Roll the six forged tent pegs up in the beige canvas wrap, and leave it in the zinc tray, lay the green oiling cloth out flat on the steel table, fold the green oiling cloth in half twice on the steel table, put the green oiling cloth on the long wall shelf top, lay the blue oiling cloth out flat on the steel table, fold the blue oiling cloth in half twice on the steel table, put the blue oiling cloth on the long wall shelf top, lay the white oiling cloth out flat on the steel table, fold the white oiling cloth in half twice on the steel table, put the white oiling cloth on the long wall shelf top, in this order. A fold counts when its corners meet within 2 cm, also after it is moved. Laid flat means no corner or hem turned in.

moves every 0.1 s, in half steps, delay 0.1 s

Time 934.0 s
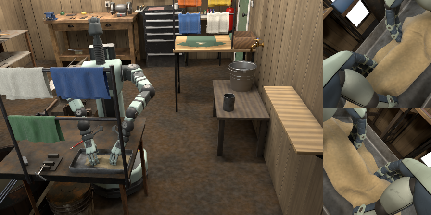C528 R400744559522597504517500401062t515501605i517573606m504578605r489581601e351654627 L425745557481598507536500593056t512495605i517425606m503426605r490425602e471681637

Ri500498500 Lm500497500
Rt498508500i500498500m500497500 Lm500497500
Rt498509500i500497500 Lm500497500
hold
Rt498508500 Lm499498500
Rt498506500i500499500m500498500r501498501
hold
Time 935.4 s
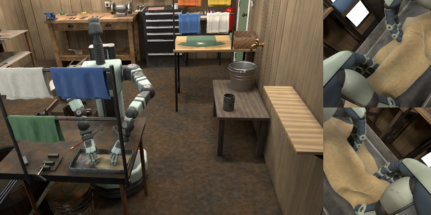C528 R400744559522597504517500401057t514504604i517571606m504575605r490580602e351654627 L425745557481598507536501593062t512498605i517424606m503424606r490425602e471681637

R497502499494502501500t498502500r500494500 L499500503496498500500t501487500i500507500m500504499
R498502501492502502500t498504500i500500499r500498500 L499498503496498500500t500490500i500507500m500505500r500503500
R497500502491502500500t499510500i500496500m500498500r500496500 L499498503496498500500t500491499i500508500m500505500r500505500
R498502501493502499500t499516500i500493500m500496500r500493500 L498498501496498500500t500495499i500506500r500503500
R497502499t499517500i500493500m500495500r500491500 Lt500500499i500502500m500499500r500499500
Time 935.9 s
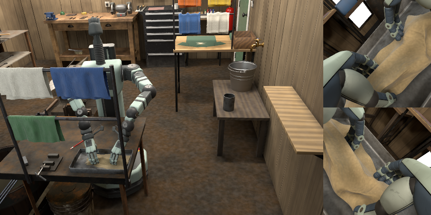C528 R400743559522598499515495401056t514504604i517571605m504573605r490576602e351653627 L425745557480598503535504594046t513488605i517428606m504430605r490432602e474682639

R498504501496500500500t499513500r500492500 Lt499506500i500499500m500497501r500495500
Rt499509500m500497500r500492500 L498500501499500498500t499507500i500498500m500497500r500495500
R498508501t498506500r500499500 Lt499506500
Rt498505500i500501500r500499500
Rt498504500 Lt500501500
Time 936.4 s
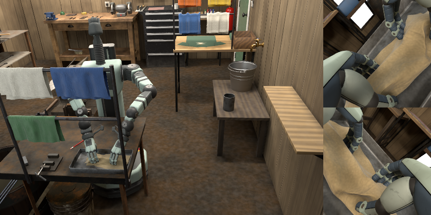C528 R400743558522598496515493401047t515508605i517565605m504569605r490571602e352652627 L425745557481598502534505594054t513494605i517427606m503427605r490427602e474682639

Rt498503500i500502500
hold
Rt498502500 L499498498
hold
Ri500501500m499500500
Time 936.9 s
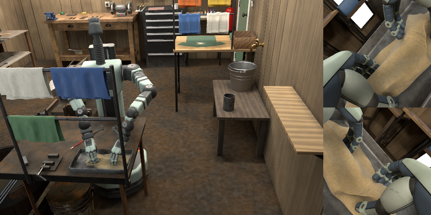C528 R400743558522598496515493401048t515508605i517567605m504569605r490571602e352652627 L425745557481598502534505594056t513495605i517427606m503427605r490427602e474682638

hold
hold
hold
Rt498506499i500498500m500499500 Lt500497500i500502500m500503500r500503500
Rt498511499i500495500m500497500r500499500 Lt500495500i500503500m500505500r500505500
Rt499516498i500493499m500496499r500498500 Li500503500r500505500
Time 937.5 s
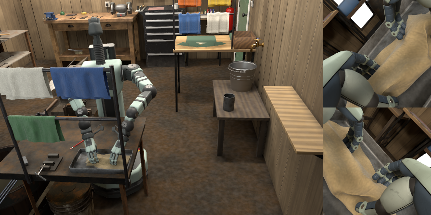C528 R400743558522598496515493401047t515508605i517566605m503569605r490571602e352652627 L425744557481598502534505594051t513492605i517428606m504429605r490429602e473681638

Rt499517498i500493499m500495499 Lt500495500i500504500m500505500r500505500
Rt499517498i500495499m500494499r500498500 Lt500496500m500505500r500505500
Rt499514498i500495500m500494500r500498500 Lt500496500i500504500m500505500r500505500
Rt499512498i500495500m500493500 L499500503t500496500i500504500m500505500r500505500
Rt500508498i500495499m500494499r500498500 Li500504500m500505500r500505500
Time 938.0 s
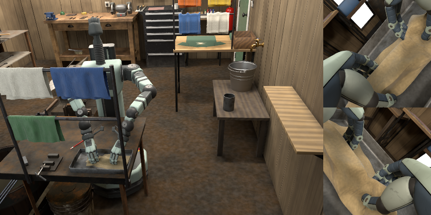C528 R400743558522598496515492401023t514525603i517557605m503564605r490569602e352653627 L425744556480598502534505594045t513490605i517432606m504434605r490437602e474681638

Rt500506499i500494499m500493499 Li500505500m500505500r500505500
Rt500505499r500498500 Lt499500500m500506500r500505500
Rt500504499m500494499 Li500506500r500505500
Rt500505499i500496499m500494499r500498500 Lt499500500i500506500m500506500r500505500
Ri500496499 Li500507499m500506499r500506500
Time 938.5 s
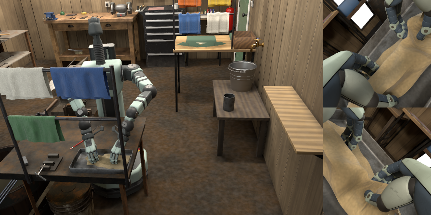C528 R400743558522597496515492401014t514530602i517553604m503559604r490567602e352653627 L424744556480598502535505594044t513493605i517436606m504437606r490441603e474681638

Lt499500499i500508499m500507499r500506500
Rt499505499m500495500r499498500 Lm500507499r500506499
Ri500496499m500495499 Lt499498500i500506500r500507499
Rt500506498m500494499 Li500506500m500506500r500506499
Li500507499m500506499r500506500
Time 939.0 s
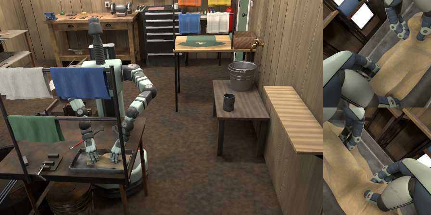C528 R400743558522597496515492401012t514530603i518551604m503558605r490566602e352653627 L424744556480598501534505594044t514498604i518441606m503443606r489448603e474681638

Lt499496500i500508499m500507499r500506499
Ri500496500r500498500 Lt498497500i500508499m500507499r500507499
Li500503499m500507499r500507499
Rt500507498 Lt498491500i500505498m500503498r501501499
Rm500494499 Lt498487500i500506498m500503498
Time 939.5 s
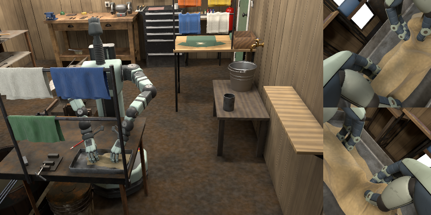C528 R400743558522597496515492401011t514530603i518550604m503557605r490564602e352653627 L424744556480598501535506594041t515500604i518445605m503447606r489452603e473681638

Ri499496499r500498500
Lr500502499
Rt500508498
Ri500495498r500499500 Lm500504499
Rm500494498
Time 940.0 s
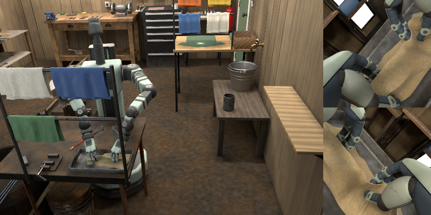C528 R400743558522597496515492401011t514530603i517550604m503556605r490562602e352653627 L424744556480598502534505594039t515497604i518445605m503446606r489452602e473681638

Rt500509497r500499500
Rr500499500 Li500506499m500505498
Rr500499500 Lt498488500i500507499
Rr500499500 Lt498487500
Lt498486500i499508498m500506499
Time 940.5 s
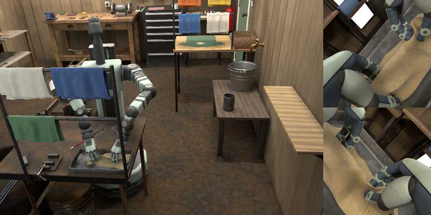C528 R400743558522597496515492401009t514530603i518549604m503554605r490561602e352653627 L424743556480598502534505594037t515496604i518446606m503447605r489453602e473681638

Rr500499500 Lt498485499i499509497m500506498
Lt498484499i499510497m501506498r500501500
Lt498482498i499511497m501508497
Rr500499500 Lt498482498r500501500
Li500509497m500508498
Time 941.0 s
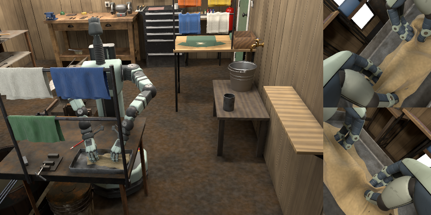C528 R400743558522597496515492401009t514530603i518549604m503554605r490560602e352653627 L424743556480598501534506594028t515491604i517451605m504450605r489454602e473681638

Lt499483498i500509497m500508498r500501500
Rr500499500 Li500509498m500508498
Lt499486498i499508498m500508498r500501500
Lt499488498i499508498m500508498
Li500508498m501508498r500501500
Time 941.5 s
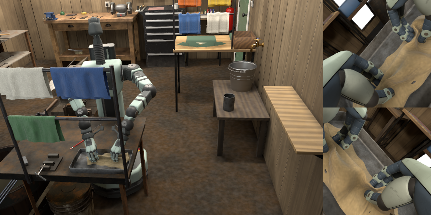C528 R400743558522597496515492401009t514530603i518549603m503554605r490559602e352653627 L424743556480598501535506594012t515480604i517458604m503455605r489455602e473681638

Lt499488498i500508498m501509498
Lt499487497i500509497m501510497r500501500
Lt499486497i499509497m500510497
Rr500499500 Lt498486497m500510497r500501500
Lt498485496i498508496m501510496
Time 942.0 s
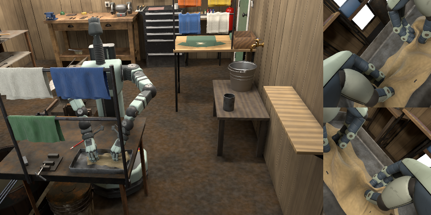C528 R400743558522597496515492401008t514531603i518549603m503554605r490559602e352653627 L424742556480598501534507594008t516480604i518462604m502457607r489456602e473681638

Lt499484496r500501500
hold
Rr500499500 Lr500501500
Rt500505498i500498500m500497499 Lt498486497i500504498m500506497r500499500
Rt499499500i500503501m500499500 Lt497492498i501494501m499497498r500493500
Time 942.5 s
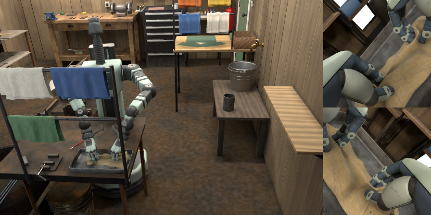C528 R400743558522597496515492401008t514531603i518549604m503554605r490557602e352653627 L424742556480598500534507594007t516479604i517462604m504457607r489457602e473681638

Rt499493502i500507502m500502501 Lt497497500i501483503m499487500r500487500
Rt499492502i500507502 Lt497499500i500484501m500487499
Rt499493501i500506501m500502500 Lt496500500i499486499m500490498r500493500
Rt499493501i500502500 Lt495501501i499493499m500496499
Li500498500m500499500
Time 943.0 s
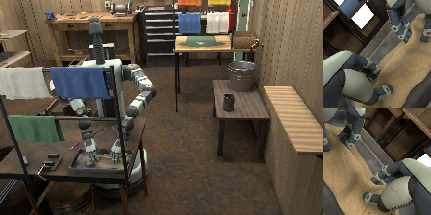C528 R400743558522597496515492401019t514525604i518556605m503556605r490557602e352653627 L424743556480598502534506594021t515476604i517443605m503443605r489444602e473681638

Rt498493501m500501500 Lt494504501i500499501m500499501r500498500
Rt498491501i500501500m500501500r499501500 Lt494504500
Lt494504500i500501500m500501500r500499500
Rt497488501i500503500m500503500r500503500 Lt494507500i500498500m500498500r500497500
R500504504t497490501i500501500m500501500r500501501 L502512503t494506500i501500500m500500499r500499500
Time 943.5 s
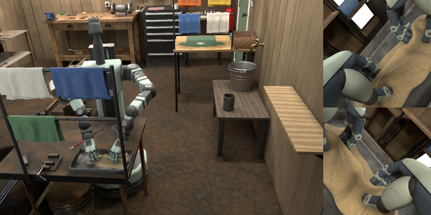C528 R400743558522597496515492401023t514522604i518558605m503558605r489558602e352653627 L424743556480598502534505594023t513477604i517442605m503442606r489442602e473681638

Rt497487501i500504500m500504500r500504501 L502510503t494509500i500497500m500497500r500497500
R500504504t497490501i500501500m500501500r500501500 L502508503t495508501i500499500m500499500r500500501
R500502504t498489500i500504500m500504500r500504500 L500506504t496511500i500496500m500496500r500497500
R499498503t500497500i500502500m500502500r500502500 L501504506t497509501i500499500m500499500r500499500
R499494503t501501499i500505500m500506500r500505500 L501502506t498512500i500497500m500496500r500496500
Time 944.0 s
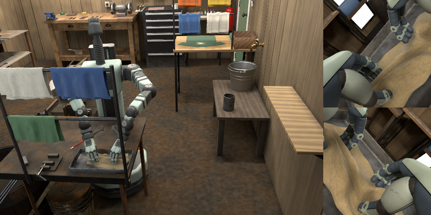C528 R400743558522598496515493401041t511509605i518562605m503562605r489563602e352652628 L424743556480598502534505594032t510483604i518439606m503439605r489439602e473680638

R498492501t501504500i500503500m500503500 Lt499509500i500499500m500499500r500499500
R498490501500500500500t501500500i500506500m500505500r500506500 L502500503t500511500i500496500m500496500r500496500e496508498
R499490503t501501500i500502500m500501500r500501500 L502494503t501506500i500498500m500498500r500498500e499510503
R498488504t501498500i500504500m500504500r500503500 L502490503t501507500i500495500m500495500r500495500e500502500
R498484504t501500500i500501500m500501500r500500499 L502484503t502501500i500497500m500497500r500497500
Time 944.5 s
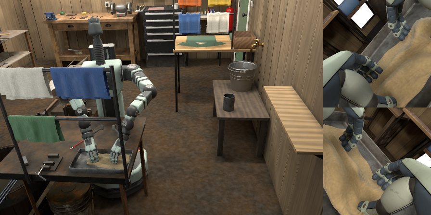C528 R400741558522598496515493401044t512511605i518567605m503567605r489568602e351651628 L425742556481598502534505594046t510494604i518435606m503435605r489435602e474681639

R496482505t500497500i500504500m500504500r500504500 L502480503t502499500i500495500m500495500r500494500
R493480504t500499500i500501500m500501500r500501500 L502480503t502496500r500497500
R490480506496496500500t500496500i500503500m500503500r500504500 L505482504498502501500t501500500i500494500m500494500r500494500
R487480510491490500500t500499500i500501500m500501500r500501500 L507482505497504502500t500499500i500499500m500499500r500499500
R481478515488486500500t500496500i500504500m500504500r500503500 L510480506497504502500t500503500i500497500m500496500r500496500
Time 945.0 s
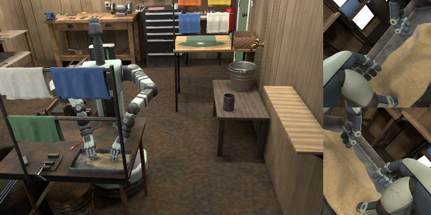C528 R398736559521597494519490402051t513508605i518571606m503571605r489572602e349646629 L427737557480598501536506593053t512493604i518428606m503428605r489428602e477679640

R475476521488486500500t500499500i500501500m500501500r500501500 L513478507497504502500t500501500i500499500m501500500r500499500
R465474524488486502500t500496500i500504500m500504500r500504500 L516478507498504501500t500504500i500496500m500496500r500496500
R460474527488486502500t500499500i500501500m500501500r500501500 L520478507498506501500t500501500i500499500m500499500r501500500
R460474527488486500500t500495500i500504500m500504500r500504500 L519480505496506500500t500503500i500497500m500496500r500497500
R462476526491488500500t500498500i500501500m500501500r500501500 L517482506t500501500i500499500m500499500r500499500
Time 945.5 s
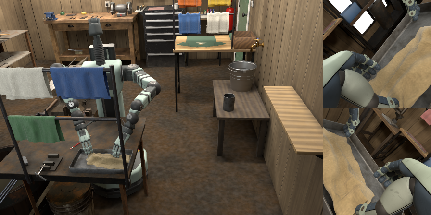C528 R390729565522597486531479407058t513504605i518575606m503575605r489575602e340637633 L432732558479598499540509591059t512496604i518425606m503425605r490425602e481676642

R471482521494490501500t500495500i500504500m500504500r500504500 L513484507498502501500t500504500i500496500m500496500r500496500
R479490516496494500500t500495500i500505500m500505500r500505500 L509488504t500505500i500495500m500495500r500495500
R489494509 L504494502m500496500
hold
hold
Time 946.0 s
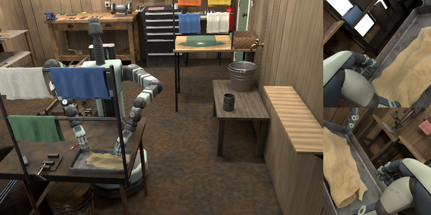C528 R385727568522596483536476410070t513498605i518581606m503580605r489581602e335634635 L434730558478598499540510591070t512502604i518420606m503420605r489419602e483675643

hold
hold
hold
L498498505
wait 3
R497500502497498499500t500501500i500499500 L495500498497500499500
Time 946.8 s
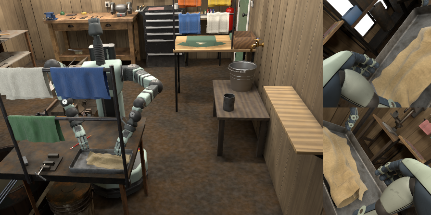C528 R385727568522596483536476410070t513498605i518581606m503580605r489581602e335634635 L434729559478598499540510591070t512502604i518420606m503420605r489419602e483675644

R495500503496496500500t500504500m500498500r500498500 L488500495496498498500
R491500505496496500500t500500499i499500500 L479500491494496497500
R490500506493494499500t500502500i500497500m500496500r500496500 L472500484490492494500
R486500508490490499500t500503500r500496500 L467504482488490491500
R485502511490490499500t500505500i500497500m500496500r500496500 L463506480488488491500t500499500r500501500
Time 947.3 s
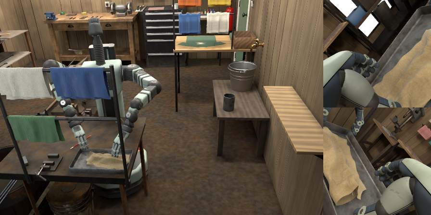C528 R384727569523595480539472412065t513500604i518578606m503577605r489578602e334634635 L429730555482598492537514592070t512502604i518420606m503420605r489419602e481676642

R481502511490490499500t500505500i500497500m500496500r500496500 L464508481488488491500i500501500
R479504512490488499500t500505500i500497500m500495500r500496500 L465508483485488490500i500500499m500501500e474518487
R479504512488488500500t500504500i500497500m500496500r500496500 L467508486485488490500i500501500
R478504515488490500500t500504500i500497500m500496500r500496500 L471510489486488492500
R473504518486488499500t500504500i500497500m500496500r500496500 L473512490491490496500
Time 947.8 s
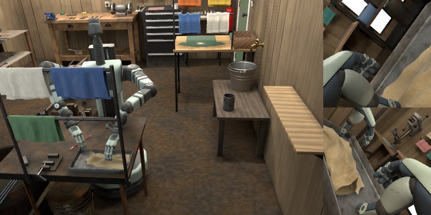C528 R379728571525593473548464420053t513507605i518574606m503571605r489572602e327636634 L420732550491597479528523593069t512501604i518420605m503420605r489420602e474678639

R469504518485486497500t500504500i500496500m500496500r500496500 L474514491495490498500
R470504517485486497500t500504500i500496500m500496500r500496500 L477514492496492500500
R478504515486488499500i500496500 L484514495496492500500
R489502509491492500500t499500500i500500499m500499500r500499500 L493512499
Rt500505500i500498500m500498500 L499512503498498501500
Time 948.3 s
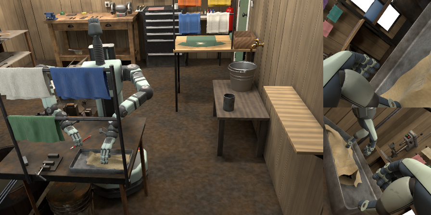C528 R372729575530588464556453432042t513512605i518568605m503566605r489566602e318641633 L415737548495596474521527594068t512501604i518421606m503420605r489420602e468682636

Rt500501500m501500500 L502510503
Rt500502500i500498500m500499500 L502508503
Rt500499500i500498500m500501500 L501506502
Rt500499500 L502508503
hold
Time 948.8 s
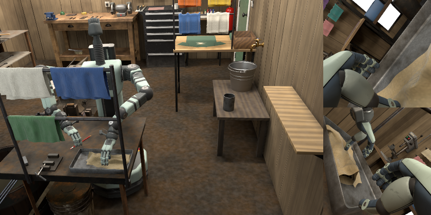C528 R372729575530588464556453432039t513514605i518566605m503566605r489566602e318641633 L415739548494596473520527594067t512500604i518421606m503420605r489420602e468683636

L499502503t501501500
L499500503
Lt501502500
hold
hold
hold
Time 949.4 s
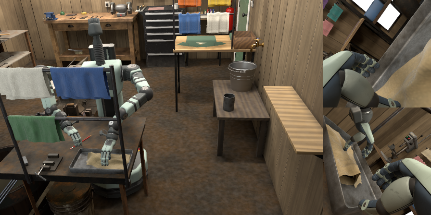C528 R372729575530588464556453432040t513513605i518565605m503566605r489566602e318641633 L415740548494596473520527594068t513501604i518421606m503420605r489420602e468683636

hold
R502500503
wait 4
L501500506
L501500511
R501498502 L502500515
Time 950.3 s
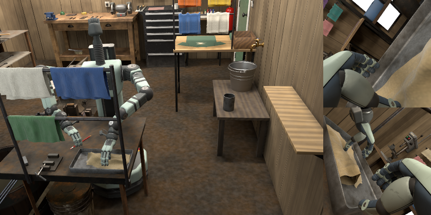C528 R372730575530588464556453432040t513513605i518565605m503566605r489566602e318641633 L415740548494596473520527594068t513501605i518421606m503420605r489420602e469683637

L503500517
L502500520t501502500
L504500523
L503500526e517508509
L502500524t500504500
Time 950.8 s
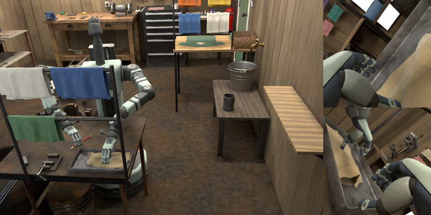C528 R372729575530588464556453432040t513513605i518565605m503566605r489566602e318641633 L416740553494596473520528594066t513499605i518421606m503420605r489420602e473683639

L501502522t500503500
L502502515t500504499
L502498508
L499490503t500501500r500503500
L500484500t500494501i500504500m500503500r500506500
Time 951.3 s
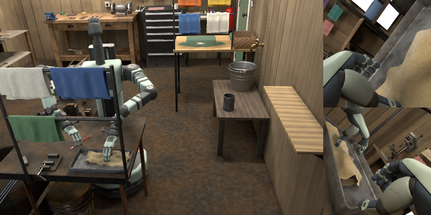C528 R372730575530588464556453432040t513513605i518565605m503566605r489566602e318641633 L416740557494596473520527594068t513501605i518421606m503420605r489420602e475683640

L500480500t500499500i500499500m500500499r500501500
L501480502t500495500i500501500m500501500r500502500
L501484502t500502499i500499499m500499500r500497500
L500488500
Li500499500
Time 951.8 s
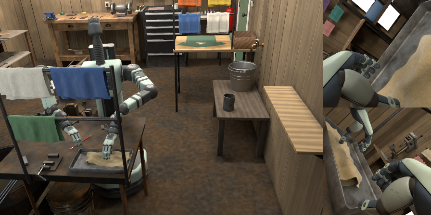C528 R372729575530588464556453432040t513513605i518565605m503566605r489566602e318641633 L416736556494596473520527594063t513497605i518422606m503422605r489423602e476681639

hold
hold
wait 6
L500498500t500499500i500501500m500501500
L501498497502500499500t500497500m500502500r500501500
L498500492506500499500t500497500m500501500r500503500
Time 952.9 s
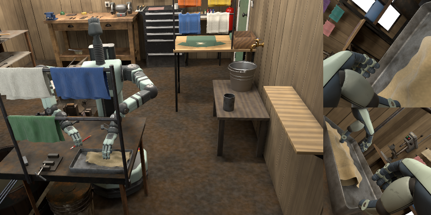C528 R372729575530588464556453432040t513513605i518565605m503566605r489566602e318641633 L416735556494596473520527594066t512500604i518422605m503422605r489421602e475681639

L494500490509498500500t500489500i500505500m500503500r500505500
L493500488511498499500t500497500i500502500m500503500r500502500
L494502485510498497500t500497500i500504500m500505500r500503500
L496502484510498497500t500499500i500504500m500505500r500504500
L495504487512498498500t500497500i500504500m500505500r500505500
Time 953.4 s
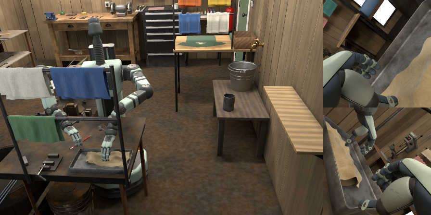C528 R372730575530588464556453432040t513513605i518565605m503566605r489566602e318641633 L415736552496598482519519596054t513493604i518426605m503427605r489426602e469679636

L494504490512498498500t500496500i500504500m500505500r500505500
L496506493511498499500t500495500i500504500m500505500r500505500
L497508495511498499500i500505500m500504500r500504500
L498508497512498498500t500496500i500505500m500504500r500504500
L498512497511500499500t500498500i500501500m500501500
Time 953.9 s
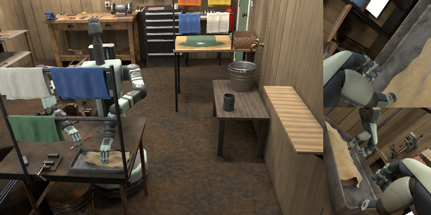C528 R372730575530588464556453432040t513513605i518565605m503566605r489566602e318641633 L413738550498600493518508598042t513487604i518433605m503434605r489433602e459678633

L497516499510500497500t501491499i500505499m500503499r500503500
L497520499510500497500t500499500i500503500m500503500
L497520499511500499500t500498500m500501500r500503500
L500518500511500499500t500491499i500506500m500504500
L501514502508500498500t500499500i500502500m500502500r500503500
